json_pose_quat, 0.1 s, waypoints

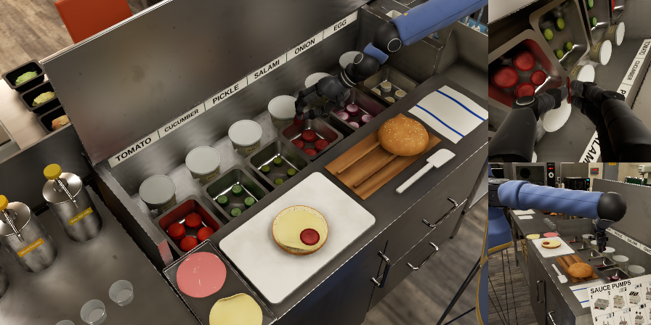R 738 -438 173, 63 28 -72, 66 30 69, 2, tips 0 -13 177, 15 11 178, -15 12 178. Base. Camera 379 702 1369, 30 -57 -77, -92 -39 -7
{"arm": {"position": [0.738, -0.438, 0.173], "rotation": [0.203, 0.505, 0.779, 0.311], "gripper": 0.002, "thumb": [0.000, -0.013, 0.177], "index": [0.015, 0.011, 0.178], "middle": [-0.015, 0.012, 0.178]}, "base": [0.000, 0.000, 0.000]}

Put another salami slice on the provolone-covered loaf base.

{"arm": {"position": [0.724, -0.414, 0.207], "rotation": [0.199, 0.502, 0.781, 0.313], "gripper": 0.000, "thumb": [0.000, -0.012, 0.177], "index": [0.015, 0.010, 0.179], "middle": [-0.015, 0.011, 0.178]}, "base": [0.000, 0.000, -0.001]}
